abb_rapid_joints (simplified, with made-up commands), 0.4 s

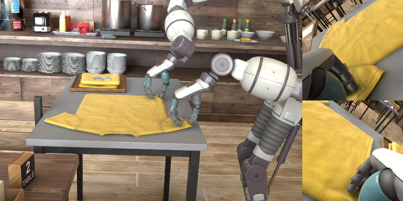R joints 89 26 -122 115 22 -70 109, 525 22 21, -2 -1 -100, 99 11 -2, 21, tips 21 36 153, 30 78 155, 6 79 154. L joints -17 21 11 131 16 -67 14, 394 352 21, 0 0 -100, -99 -12 0, 24, tips 21 -35 153, 29 -80 154, 6 -79 154. Torso joints 546. Base. Camera 424 1709 487, 7 -96 -28, -100 -9 5
T_ROB_R: MoveAbsJ [89.1,26.2,-121.7,115.2,22.4,-70.4,108.6], v10, fine, tool0;
T_ROB_R: g_MoveTo 21.5;
T_ROB_R: Set_thumb [21.3,36.5,153.4];
T_ROB_R: Set_index [29.6,77.7,154.8];
T_ROB_R: Set_middle [6.0,79.0,154.1];
T_ROB_L: MoveAbsJ [-16.6,21.5,11.1,131.2,16.5,-67.5,14.1], v10, fine, tool0;
T_ROB_L: g_MoveTo 24.3;
T_ROB_L: Set_thumb [21.2,-35.0,153.2];
T_ROB_L: Set_index [29.4,-80.1,154.4];
T_ROB_L: Set_middle [6.0,-79.3,154.3];
Set_torso [545.8];
Set_base [0.0,0.0,0.0];

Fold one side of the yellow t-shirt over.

T_ROB_R: MoveAbsJ [89.2,26.1,-121.5,114.4,23.1,-69.8,107.9], v10, fine, tool0;
T_ROB_R: g_MoveTo 6.4;
T_ROB_R: Set_thumb [21.4,44.1,153.4];
T_ROB_R: Set_index [29.6,68.1,154.9];
T_ROB_R: Set_middle [6.0,72.2,154.3];
T_ROB_L: MoveAbsJ [-16.0,21.6,10.9,130.6,16.5,-67.4,14.1], v10, fine, tool0;
T_ROB_L: g_MoveTo 11.7;
T_ROB_L: Set_thumb [21.0,-42.2,153.2];
T_ROB_L: Set_index [29.4,-73.7,154.4];
T_ROB_L: Set_middle [6.0,-71.9,154.3];
